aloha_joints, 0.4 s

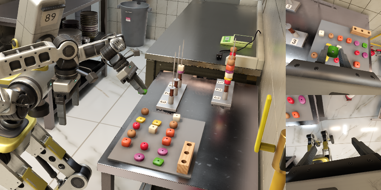R joints 7 129 27 114 -40 99 -144, 279 -292 276, 0 0 -100, 0 -100 0, 110. L joints 99 41 -77 127 -118 91 76, 458 103 181, 70 -9 -70, -13 -99 0, 33. Torso joints 236. Base. Camera 603 -1158 812, -10 88 -46, 99 14 5
[1.724, 0.717, -1.344, 2.216, -2.056, 1.589, 1.330, 0.30, 0.125, 2.253, 0.470, 1.996, -0.691, 1.731, -2.513, 1.00, 0.236, 0.000, 0.000, 0.000]

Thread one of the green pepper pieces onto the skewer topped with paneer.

[1.724, 1.017, -1.240, 2.165, -1.912, 1.487, 1.000, 0.28, 0.124, 2.254, 0.471, 1.996, -0.692, 1.732, -2.513, 1.00, 0.236, 0.000, 0.000, 0.000]
